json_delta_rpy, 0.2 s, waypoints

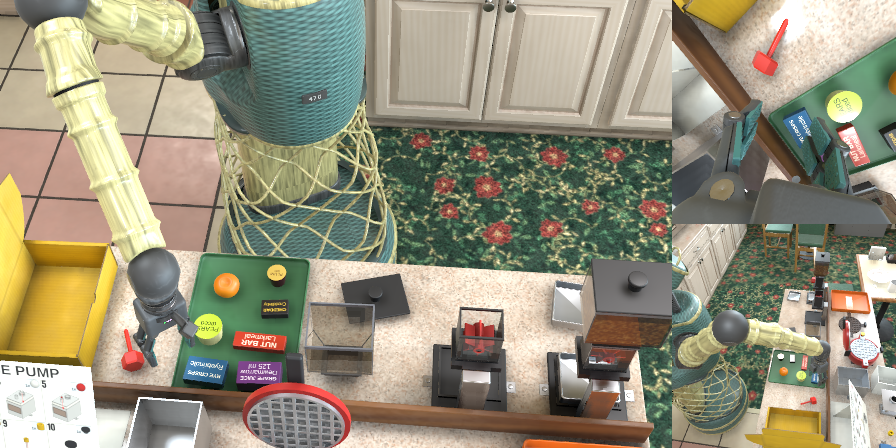R 690 -459 119, 0 -9 -100, -26 96 -9, 66. Camera 1559 -380 1555, -57 17 -80, 33 94 -3

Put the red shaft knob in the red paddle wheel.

{"arm": {"position": {"x": -16.8, "y": -41.8, "z": -22.4}, "rotation": {"roll": -0.7, "pitch": -0.9, "yaw": -9.0}}}
